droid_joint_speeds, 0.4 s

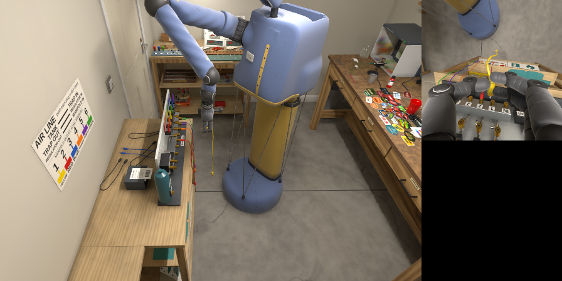R joints 117 9 -124 125 -57 12 146, 533 5 1061, -6 -12 -99, 60 79 -13, 0, tips 0 -14 159, 15 5 160, -15 13 161. Torso joints 839. Base. Camera 1272 924 2076, -47 -56 -69, -77 64 0

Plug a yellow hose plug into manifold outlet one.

[-0.36, 0.04, -0.17, -0.27, -0.05, -0.23, -0.29, 1.00, 0.000, 0.000, 0.000, 0.000, 0.000, 0.000, 0.000, 0.000, 0.000, 0.003, 0.000, 0.000, 0.000]
